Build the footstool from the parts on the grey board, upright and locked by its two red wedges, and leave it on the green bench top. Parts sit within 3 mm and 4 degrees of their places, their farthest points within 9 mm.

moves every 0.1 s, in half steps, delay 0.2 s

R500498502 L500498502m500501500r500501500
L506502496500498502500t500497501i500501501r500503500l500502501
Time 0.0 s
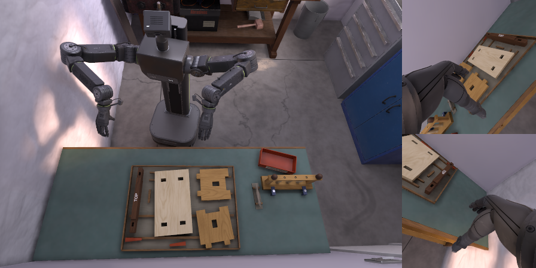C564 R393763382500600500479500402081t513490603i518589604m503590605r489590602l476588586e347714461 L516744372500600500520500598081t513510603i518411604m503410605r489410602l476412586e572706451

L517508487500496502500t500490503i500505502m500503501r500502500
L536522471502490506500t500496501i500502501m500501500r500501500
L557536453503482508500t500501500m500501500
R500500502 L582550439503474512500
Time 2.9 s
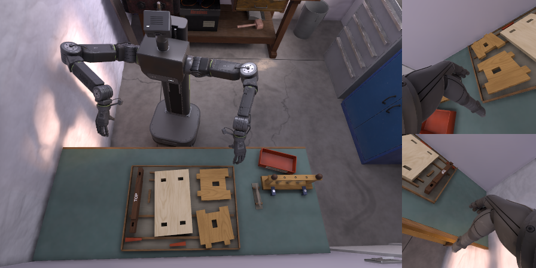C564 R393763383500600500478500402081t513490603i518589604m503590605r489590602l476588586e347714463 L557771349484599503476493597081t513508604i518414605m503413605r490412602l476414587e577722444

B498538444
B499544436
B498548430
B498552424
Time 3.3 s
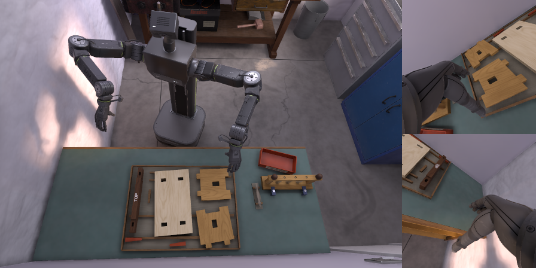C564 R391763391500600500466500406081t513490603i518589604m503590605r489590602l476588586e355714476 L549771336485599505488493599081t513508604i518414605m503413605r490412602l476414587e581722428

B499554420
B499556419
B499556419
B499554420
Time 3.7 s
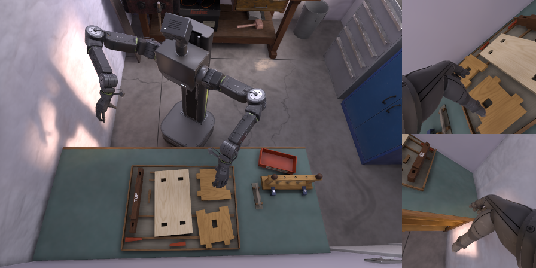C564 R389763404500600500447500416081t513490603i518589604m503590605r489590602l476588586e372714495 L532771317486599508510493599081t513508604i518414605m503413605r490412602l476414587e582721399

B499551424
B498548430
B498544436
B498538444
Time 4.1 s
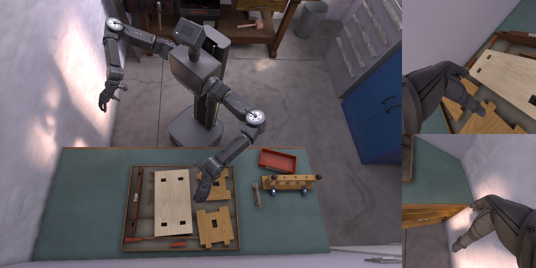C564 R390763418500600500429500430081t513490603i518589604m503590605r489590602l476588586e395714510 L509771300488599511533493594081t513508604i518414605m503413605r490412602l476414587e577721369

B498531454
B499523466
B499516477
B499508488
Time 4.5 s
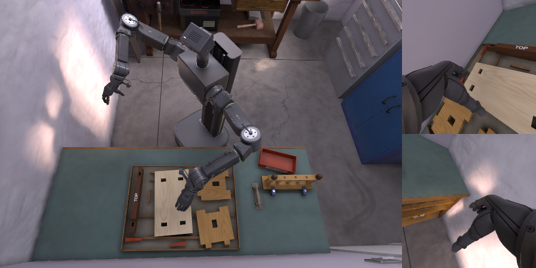C564 R393763428500600500418500443081t513490603i518589604m503590605r489590602l476588586e413714519 L491771292491599513548493588081t513508604i518414605m503413605r490412602l476414587e569721349

hold
hold
hold
hold
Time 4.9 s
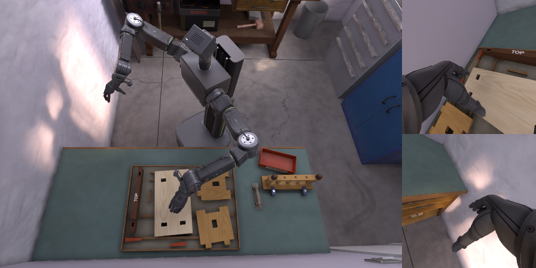C564 R394763431500600500415500447081t513490603i518589604m503590605r489590602l476588586e418714520 L485771291491599513552493585081t513508604i518414605m503413605r490412602l476414587e567721344

hold
hold
hold
hold
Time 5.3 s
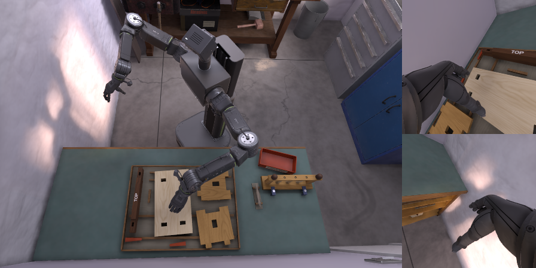C564 R394763431500600500415500447081t513490603i518589604m503590605r489590602l476588586e418714520 L485771291491599513552493585081t513508604i518414605m503413605r490412602l476414587e567722344

L512498495496500502500
L525498484494498504500
L546500466489496509500
L565502453485492511500
L580508444481492514500
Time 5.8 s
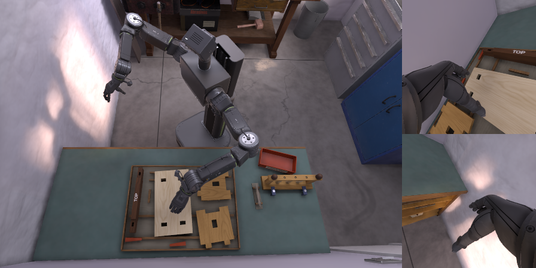C564 R394763431500600500415500447081t513490603i518589604m503590605r489590602l476588586e418714520 L487771290490599512552495586081t513508604i518414605m503413605r490412602l476414587e568723344

Re500498498 L586512439481492514500e536698503
L591522437481490516500e513710513
L607534431483486515500
L621548430485484515500
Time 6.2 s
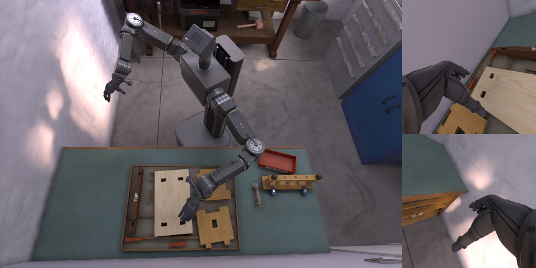C564 R394763431500600500415500447081t513490603i518589604m503590605r489590602l476588586e418714520 L499772280482598502548507587081t513508604i518414605m503413605r490412602l476414587e577743345

L625558432489484515500
L621570436491484513500
L612582439495482508500
L598590444500480502500
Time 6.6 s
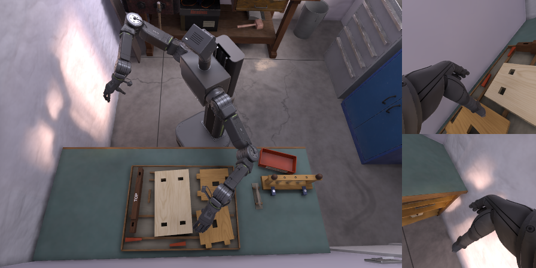C564 R394763431500600500415500447081t513490603i518589604m503590605r489590602l476588586e418714520 L516778268472596492540519590081t513508604i518414605m503413605r490412602l476414587e578769349

L580592450506476494500
L561586457513470487500
L540578467521464480500
L522562474526460476500
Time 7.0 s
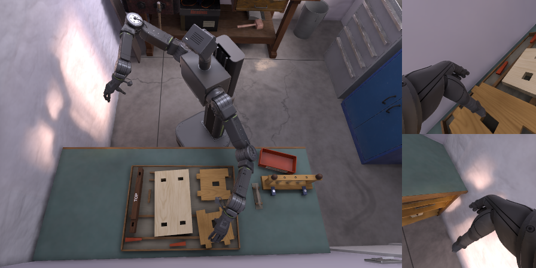C564 R394763431500600500415500447081t513490603i518589604m503590605r489590602l476588586e418714520 L533793258470595489530520593081t513508604i518414605m503413605r490412602l476414587e578776352

L509546483530456472500
L501528488532454471500
L500518494530458474500
L498508496524466478500
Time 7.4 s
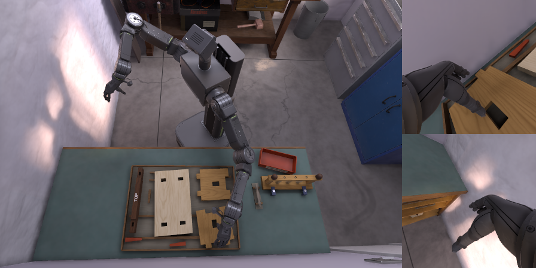C564 R394763431500600500415500447081t513490603i518589604m503590605r489590602l476588586e418714520 L538806253484599498511504599081t513508604i518414605m503413605r490412602l476414587e572771347

L496504500517476485500
L494500500511484489500
L496498502
hold
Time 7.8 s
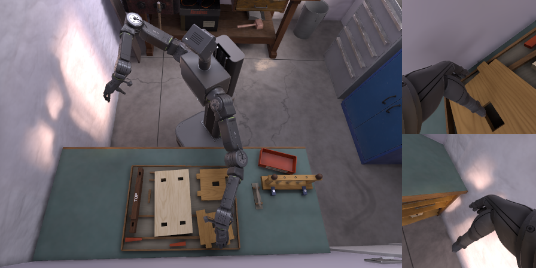C564 R394763431500600500415500447081t513490603i518589604m503590605r489590602l476588586e418714520 L538809252496599512488488599081t513508604i518414605m503413605r490412602l476414587e561768342

hold
hold
L500504504
L500510504
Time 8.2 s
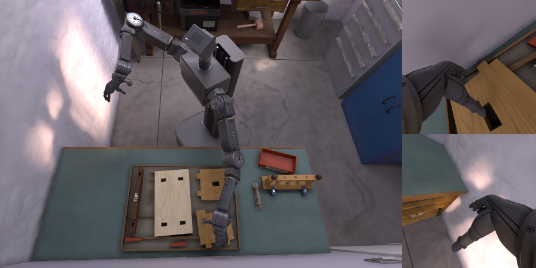C564 R394763431500600500415500447081t513490603i518589604m503590605r489590602l476588586e418714520 L538809252498599514484486598081t513508604i518414605m503413605r490412602l476414587e557767341

L500520504
L500528504
L502532504
L502532504
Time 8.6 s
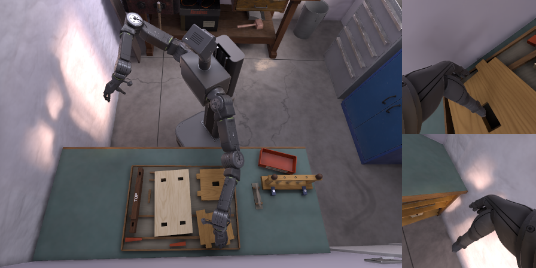C564 R394763431500600500415500447081t513490603i518589604m503590605r489590602l476588586e418714520 L538811252498599514484486598081t513508604i518414605m503413605r490412602l476414587e557767341

L502524504
L500516504
L500508504
hold
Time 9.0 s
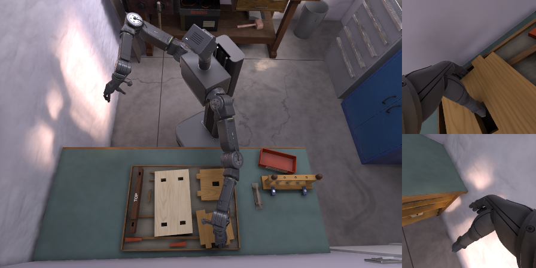C564 R394763431500600500415500447081t513490603i518589604m503590605r489590602l476588586e418714520 L538816252498599514484486598081t513508604i518414605m503413605r490412602l476414587e556769341

Ll500500501
Lt500498501i500501500m500502500r500503500l500501501
L500502502t500493501i500507500m500508500r500508500l500506503
Lt500488500m500512500r500512500l500509505
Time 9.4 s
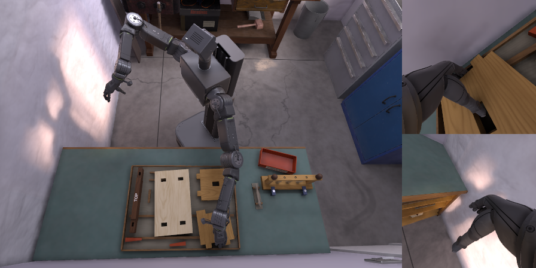C564 R394763431500600500415500447081t513490603i518589604m503590605r489590602l476588586e418714520 L538817252498599513484486598081t513508604i518414605m503413605r490412602l477412586e556770342

Lt500494501i500496499m500512500r500511500l500508504
Lt501496502i500499501m500498500r500501500l500502501
Lt501482503i500508502m500501500r500501500
Lt500468501i499518503m500505500
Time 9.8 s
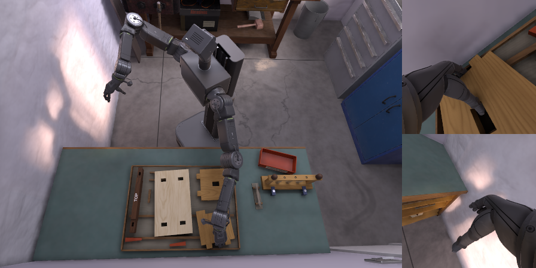C564 R394763431500600500415500447081t513490603i518589604m503590605r489590602l476588586e418714520 L538818252498599514484486598074t513505605i518416606m503421606r489422602l477422591e556770341

Lt500466500i499517502m500508500r500504500
Lt500467499i500518501m500510500r501507500l500501501
Lt500468499
Lm500510499r501508501
hold
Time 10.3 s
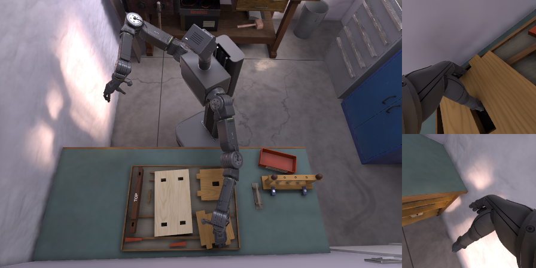C564 R394763431500600500415500447081t513490603i518589604m503590605r489590602l476588586e418714520 L538818252498599514484486598067t513500606i517419607m503420606r489421602l477420590e556770341

hold
R502496504 L500492504
R504494506 L500488504498500500500
R509488507498500500500 L494476502496502500500t499468499i500516501r500506500
R511484511496500500500 L484462503492504503500
R515478513 L464444503484508505500
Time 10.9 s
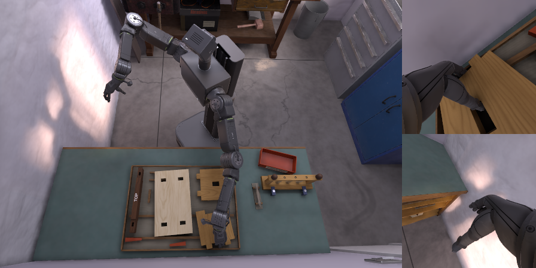C564 R394762431500600500415500447081t513490603i518589604m503590605r489590602l476588586e418714520 L538817252498599514484486598067t513500606i518420606m503421605r490421602l477421590e556770342

R517474515496498502500 L442428505477514508500
R517472515496498502500 L418416506467520511500
R517472515494498502500 L396410510459526513500
R517470517 L383408513455530518500e519504507
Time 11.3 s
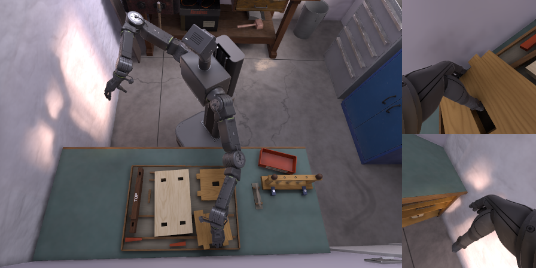C564 R396759433499600498416499446081t513490603i518589604m503590605r489590602l476588586e419713523 L532810251497600506489494599067t513499606i518420606m503420605r489421602l477421590e560770342

R519470517494500500500 L377410518453532520500
R519470517494500500500 L375412524454536524500t499469499m501510500r501507500
R519472515494500502500 L374416532454538526500
R519472515494498502500 L375418538456540528500
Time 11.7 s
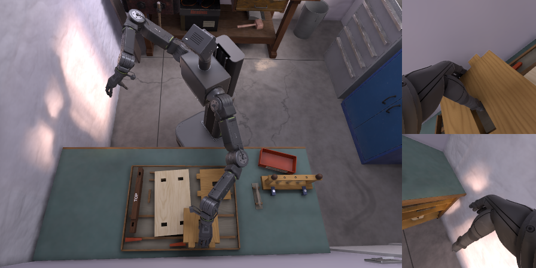C564 R399754435498600496416496446081t513490603i518589604m503590605r489590602l476588586e421712526 L513795252488598482504518598067t513499606i518420606m503420605r489421602l477421590e564770344

R519472515494498502500 L375420544458542529500
R519470517494498502500 L378424552460544531500
R519470517492498503500 L378426558462544531500
R519472517492498503500 L381430565462546533500
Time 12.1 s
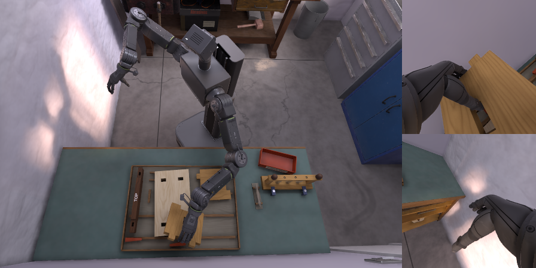C564 R402750436497600492416493446081t513490603i518589604m503590605r489590602l476588586e422712529 L491781257468587463521545587067t512500606i518420606m504420606r490421602l477421590e562774345

R517472517492498503500 L383434571464550533500
R518472519490500503500 L388438581467552535500
R518474519490498503500 L390442587469554535500
R516474519488498503500 L393446595469556537500
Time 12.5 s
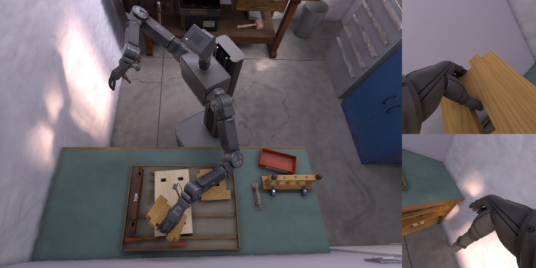C564 R405745439495599488417489445081t513490603i518589604m503590605r489590602l476588586e424712533 L470769266443570458532567568067t512500606i518420606m504420606r490421602l477421590e558778345

R515478517488498503500 L399452598471558534500
R511482515488498503500 L417462593476552532500
R509486513488498503500 L438470577480544528500
R507488511490498503500 L459480561486536521500
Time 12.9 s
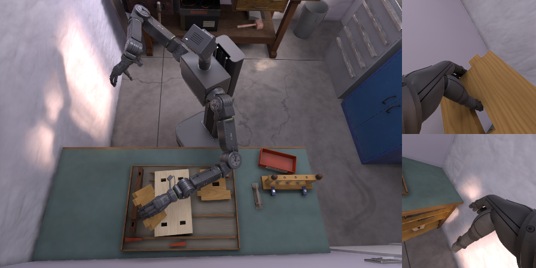C564 R408741441494598481418484445081t513490603i518589604m503590605r489590602l476588586e426714538 L450760282419549470535584542067t512500606i518420606m504420606r490421602l477421590e556774343

L472484546489526513500
R504496506 L484490529494516506500t501470499r500508501
R502498504498500500500
hold
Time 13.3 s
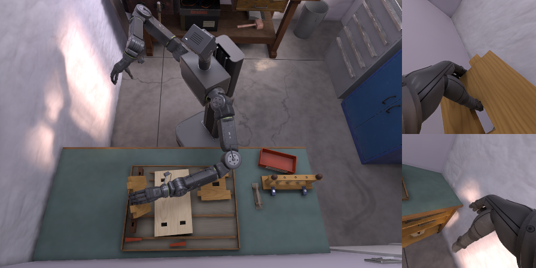C564 R409739442492597476419480445081t513490603i518589604m503590605r489590602l476588586e427716541 L440756294408535485531592526067t512500606i518421606m504421606r490421602l477421590e553763339

hold
Li499514500m499509499r500506500
hold
R502498504
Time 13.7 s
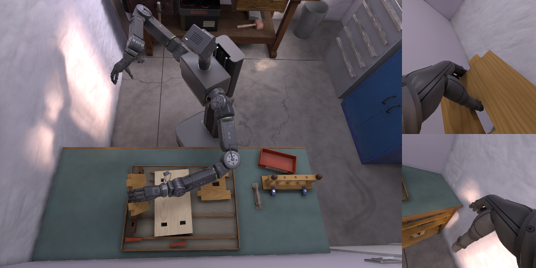C564 R409739442492597475419479446081t513490603i518589604m503590605r489590602l476588586e427716541 L439755295407534488531592524066t512500606i518421607m504421606r490422603l477421590e553762339

R502498506
hold
hold
hold
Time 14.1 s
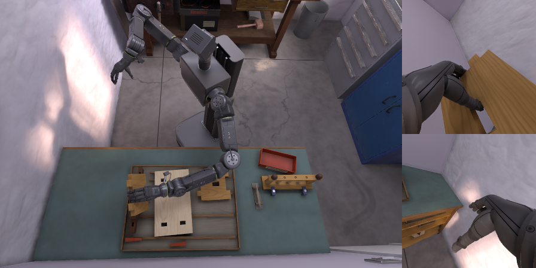C564 R409738442492597475419479446081t513490603i518589604m503590605r489590602l476588586e427716541 L439755295407534488531592524066t512500606i517421606m503421606r489422602l477421590e553762339

hold
B503498499
B512494495
B525487490
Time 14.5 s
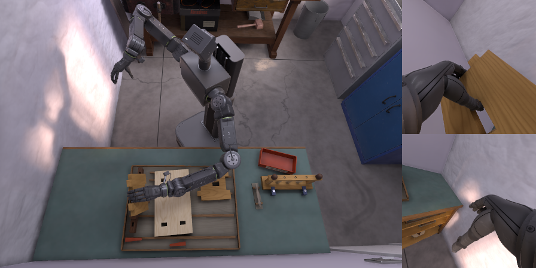C564 R409738443492597475419479446081t513490603i518589604m503590605r489590602l476588586e427716542 L439755295407534488531592524066t512500606i517421606m503421606r489422602l477421590e553762339

B538481485
B546476482
B550474480
B549475481
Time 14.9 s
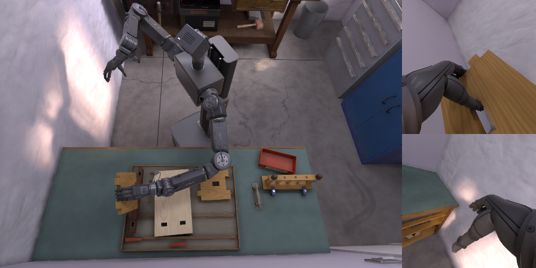C564 R396738446491596475417479448081t513490603i518589604m503590605r489590602l476588586e418716543 L421755297406534491531592523066t512500606i517421606m503421606r489422602l477421590e539762337

B545478483
B535482486
B523488490
Lt499470499i500515501m501509500r500507500 B511495495
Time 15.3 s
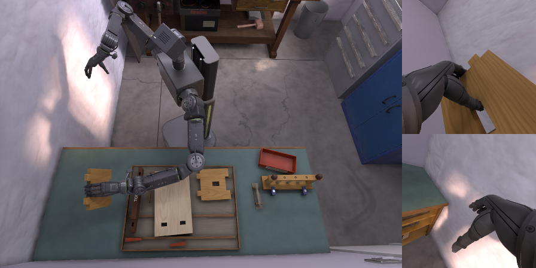C564 R371739451490597476414480453081t513490603i518589604m503590605r489590602l476588586e400716547 L389756301406534496533592522066t513500606i517421606m503421606r489422602l477421590e509762335

B509497497
B517494494
B531488488
B542484483
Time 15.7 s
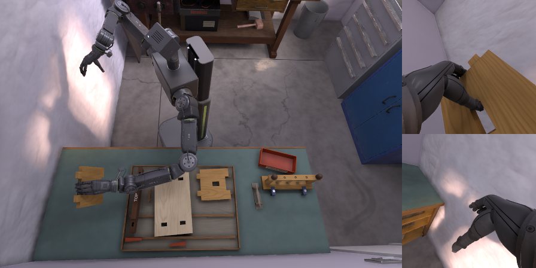C564 R367738453489596476414479454081t513490603i518589604m503590605r489590602l476588586e394716549 L382755303406534497532592521066t512500606i517421606m503421606r489422602l477421590e499762335

B549481481
B552480481
B550481481
B544484483
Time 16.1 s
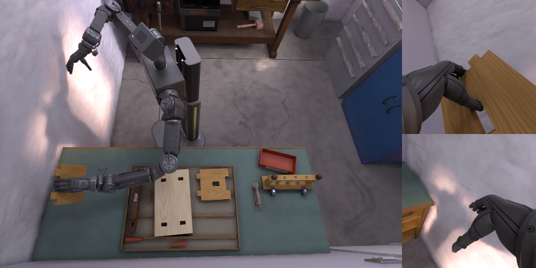C564 R345739457489597476411480458081t513490603i518589604m503590605r489590602l476588586e381716552 L353756307406534502534592519066t512500606i517421606m503421606r489422602l477421590e476762333

B535487486
B523491491
B510496496
hold
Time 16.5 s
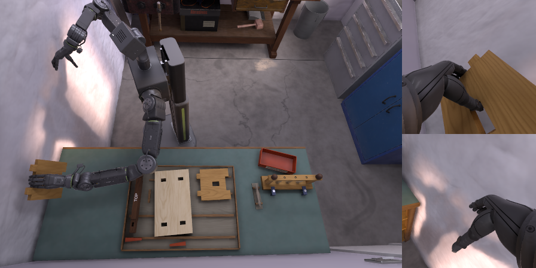C564 R327739462488597477410480462081t513490603i518589604m503590605r489590602l476588586e366716555 L327756311406534506535592518066t512500606i517421606m503421606r489422602l477421590e450762331

hold
hold
hold
hold
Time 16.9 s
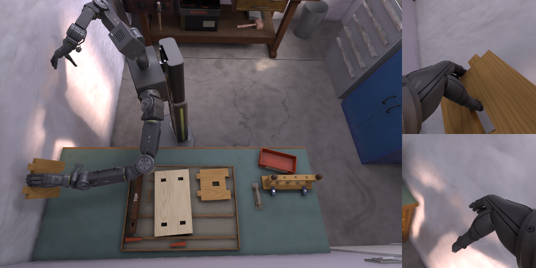C564 R327738462487596477410479463081t513490603i518589604m503590605r489590602l476588586e364716556 L327755312406534506534592518066t512500606i517421606m503421606r489422602l477421590e447762331

Lt500471500m500509500
hold
hold
hold
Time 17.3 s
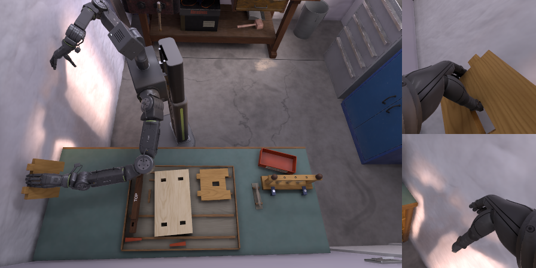C564 R326739462488597477409480463081t513490603i518589604m503590605r489590602l476588586e363716555 L326755312406534506535592518066t512500606i517421606m503421606r489422602l477421590e446762332

hold
hold
hold
L501506512498506502500
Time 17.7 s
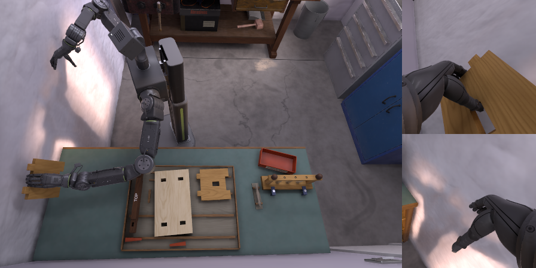C564 R326738462488597477409479463081t513490603i518589604m503590605r489590602l476588586e363716555 L326755312406534506535592518067t512501606i517422606m503421606r489422602l477421590e446762332

L496518522496512506500
L493538541493522511500
L490556557491530517500
L494576579487538519500
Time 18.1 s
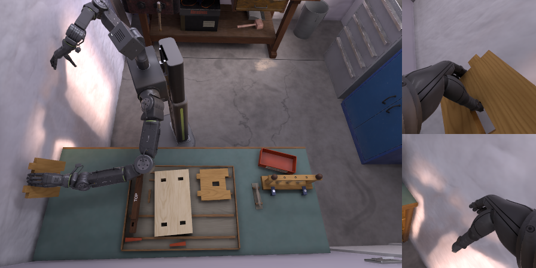C564 R326738462487597477409479463081t513490603i518589604m503590605r489590602l476588586e363716555 L326757314406532510533593515067t512501606i517422606m503421606r489422602l477421590e446762332

L499590594488544523500
L508598606488546523500
L516596607488544521500
L522586601489538519500
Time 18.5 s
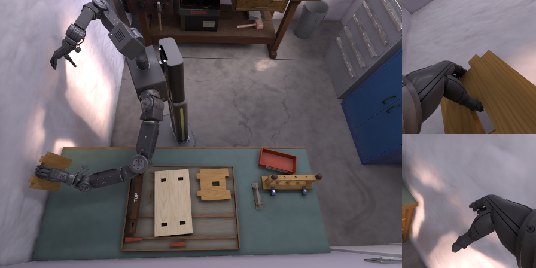C564 R326738462488597477409479463081t513490603i518589604m503590605r489590602l476588586e363716555 L325770327407523528524597502067t512501606i517422606m503421606r489422602l477421590e440768334

L523572588491532515500
L519554569493524511500
L514538549494516506500
L508518527
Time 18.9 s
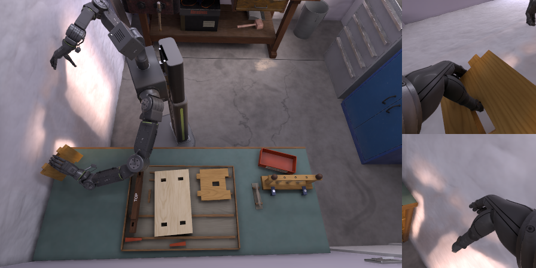C564 R326738462488597477409479463081t513490603i518589604m503590605r489590602l476588586e363716555 L328784344413515547513599492067t512501606i517422606m503421606r489422602l477421590e435776338

L505506514498504502500
hold
hold
hold
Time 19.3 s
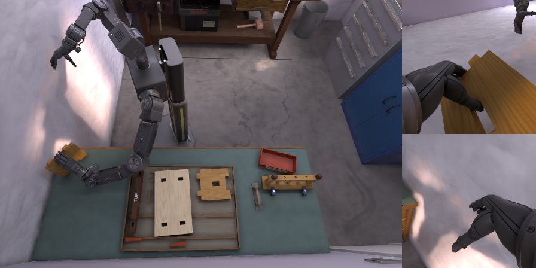C564 R326738462488597477409479463081t513490603i518589604m503590605r489590602l476588586e363716555 L329788348415514551510599490067t512501606i517422606m503421606r489422602l477421590e433778339

L500500500
L500504500
L498508500
L498512500t500478501i500511501m500506500r501505501
L498512500t500493501i500504501m500502500r500502500
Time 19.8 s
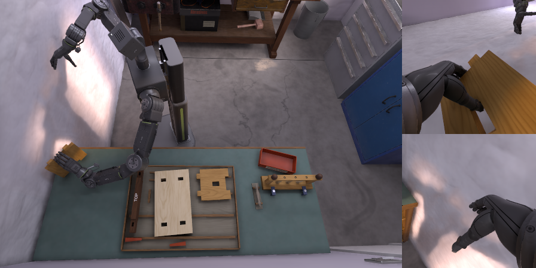C564 R326738462488597477409479463081t513490603i518589604m503590605r489590602l476588586e363716555 L329789348415514551510599490067t512501606i517422606m503421606r489422602l477421590e433779340

L498510500t500501500i500499500m500499500r500499500l500499500
Li500499500r500498500
Lt499500500i500498500m500498500r500497500l500498499
L502500502t499500500i500498500m500497500r500497500l500498499
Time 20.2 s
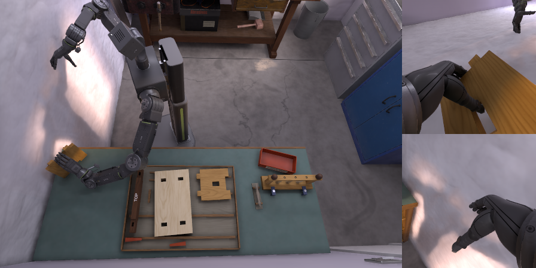C564 R326738462488597477409479463081t513490603i518589604m503590605r489590602l476588586e363716555 L328791348415514551510599490071t513504605i517421606m503421606r489422602l477420590e431780341

Lt500501500i500497500m500496500r500497500l500496498
Lt500501500m500497500
hold
hold
Lt500499500
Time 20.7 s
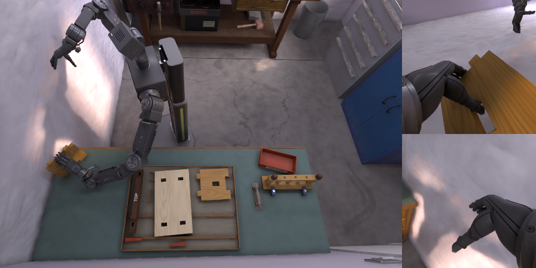C564 R326738462488597477409479463081t513490603i518589604m503590605r489590602l476588586e363716555 L328791348415514551510599490077t512505605i517416606m503416606r489417603l478419589e431780341

hold
Li500502500
L502500500
Li500501500
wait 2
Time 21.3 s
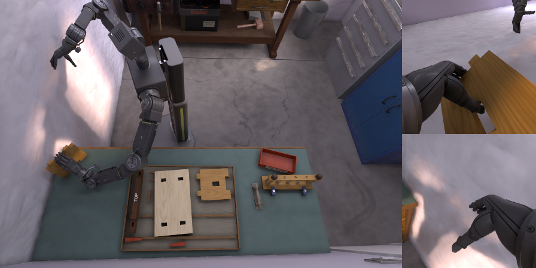C564 R326738462488597477409479463081t513490603i518589604m503590605r489590602l476588586e363716555 L328791348415514551510599490075t512504605i517417606m503416606r489417603l477418589e431780341

hold
hold
hold
hold
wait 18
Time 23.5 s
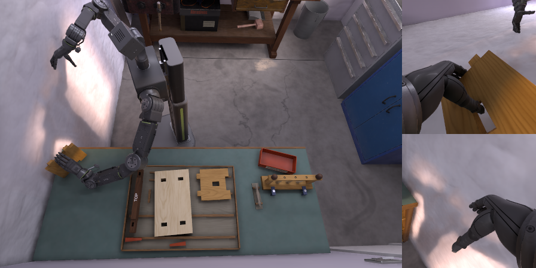C564 R326738462488597477409479463081t513490603i518589604m503590605r489590602l476588586e363716555 L328792348415514551510599490075t512504605i517417606m503416606r489417603l477418589e431780341

hold
hold
hold
hold
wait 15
